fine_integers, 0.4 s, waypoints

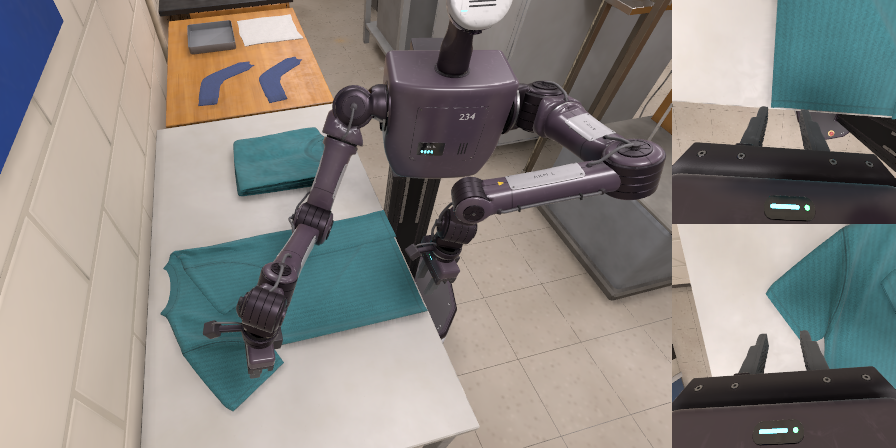R 597 -443 154, 6 -24 -97, -97 -25 0, 40. L 384 -48 122, 5 -17 -98, -97 -24 0, 40. Base. Camera 925 -265 987, -65 0 -76, 0 100 -1
59715,-44300,15418,23540,-18260,2955,4032,38425,-4782,12161,23867,-18645,2156,3995,0,0,0

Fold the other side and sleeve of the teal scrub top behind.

61500,-49975,4933,23813,-18515,2279,3332,38501,-4770,5025,23970,-18702,1774,3295,0,-6,-1
